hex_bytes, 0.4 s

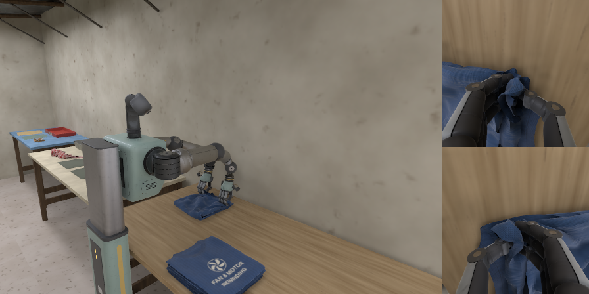R 38 778 1626, -13 98 -13, -68 -19 -71, 4, tips 0 -7 141, 23 8 145, 0 14 147, -23 6 144. L -110 782 1785, -18 97 -18, 68 25 69, 9, tips 0 10 141, 23 -12 145, 0 -17 146, -23 -14 145. Base. Camera 804, 0 24 97, 100 -1 0

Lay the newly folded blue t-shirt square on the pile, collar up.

7F48177AC8737FA7DEE298006D386E8008E283C8008E583C8008C5830800800800800800800FFF800800800800800800800800800800800800800800800
